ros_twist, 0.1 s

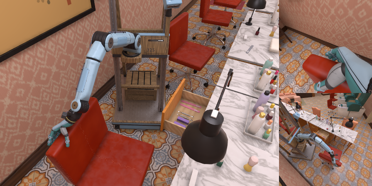R 1030 -398 273, 68 0 -73, -13 -98 -13, 92, tips 16 -4 124, 21 103 125, 4 102 126, -13 100 122, -27 98 106. Camera 1592 71 1201, -72 -4 -69, -4 100 -1

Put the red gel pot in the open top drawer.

twist: {linear: {x: 0.000, y: 0.000, z: 0.000}, angular: {x: 0.00, y: 0.00, z: 0.00}}
gripper: {position: 0.090}
thumb: {thumb_x: 0.000, thumb_y: 0.000, thumb_z: 0.000}
index: {index_x: 0.000, index_y: -0.022, index_z: 0.004}
middle: {middle_x: 0.000, middle_y: -0.017, middle_z: 0.000}
ring: {ring_x: 0.000, ring_y: 0.000, ring_z: 0.000}
little: {little_x: 0.000, little_y: 0.000, little_z: 0.000}
